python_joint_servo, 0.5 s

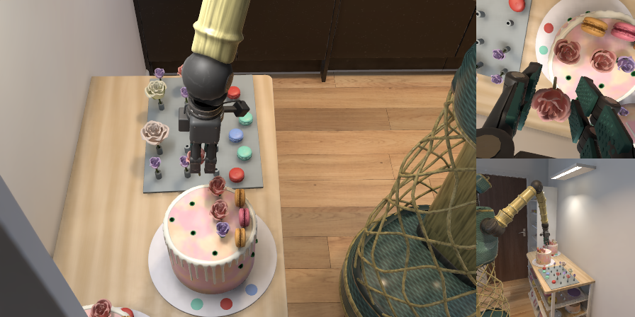R joints 141 19 5 115 -46 -29 65, 684 -308 286, 7 -5 -100, 54 84 0, 43. Torso joints 802. Camera 1009 277 1169, -34 -49 -80, -82 58 0
arm.servo_j([2.465, 0.333, 0.091, 2.001, -0.800, -0.509, 1.140])
arm.gripper.move(0.043)
torso.move(0.802)

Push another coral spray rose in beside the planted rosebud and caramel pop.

arm.servo_j([2.422, 0.189, 0.238, 1.907, -0.702, -0.570, 1.244])
